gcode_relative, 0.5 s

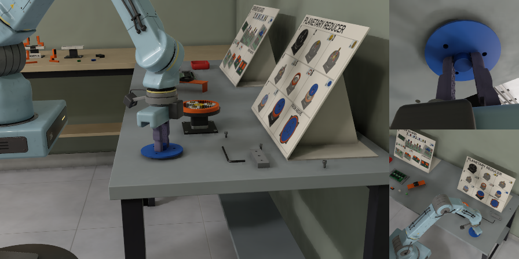R 479 -287 22, 0 -1 -100, -46 -89 1, 21. Camera 469 -1267 349, 8 95 -29, 100 -9 -2

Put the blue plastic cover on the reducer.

G91 G1 X27.9 Y49.9 Z59.4 A0.5 B0.1 C-2.0 S0.0
